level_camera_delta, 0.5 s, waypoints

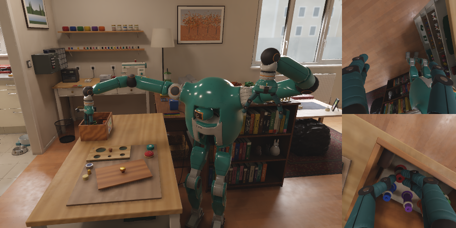R -549 582 1365, -7 99 -12, -60 5 80, 10, tips 0 -14 145, 12 12 146, -12 14 146. L 395 327 911, 0 100 0, -91 0 42, 126, tips 0 75 145, 12 -74 147, -12 -74 147. Base. Camera 662, 0 34 94, 100 1 0

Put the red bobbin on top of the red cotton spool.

R499508500500500500490t500510496i500494498m500493497 L500500500
